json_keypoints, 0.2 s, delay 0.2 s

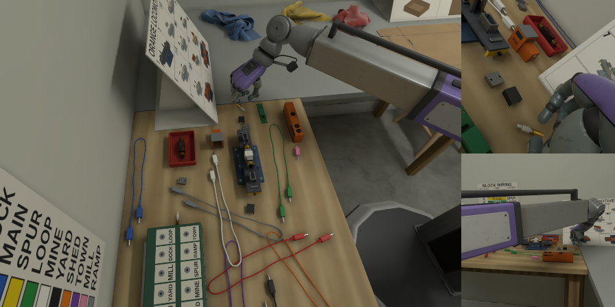R 671 -459 25, 0 -1 -100, 93 36 0, 4, tips 18 31 104, 18 64 105, 7 36 87, -8 32 79, -18 32 70. Base. Camera 804 128 625, -8 -55 -83, -99 14 0
{"arm": {"points": [670.8, -457.5, 144.9, 659.7, -462.9, 24.9, 681.8, -454.4, 24.8], "thumb": [17.6, 31.4, 103.8], "index": [18.1, 64.3, 105.2], "middle": [6.7, 36.0, 86.6], "ring": [-8.3, 31.6, 78.5], "little": [-17.9, 32.0, 70.3]}, "base": [0.0, 0.0, 0.000]}

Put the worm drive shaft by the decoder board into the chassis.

{"arm": {"points": [670.1, -458.5, 144.8, 660.4, -465.2, 24.8, 680.5, -452.4, 24.8], "thumb": [17.6, 31.0, 104.5], "index": [18.0, 64.1, 105.2], "middle": [6.7, 36.0, 86.7], "ring": [-8.3, 31.5, 78.2], "little": [-17.8, 32.2, 70.7]}}
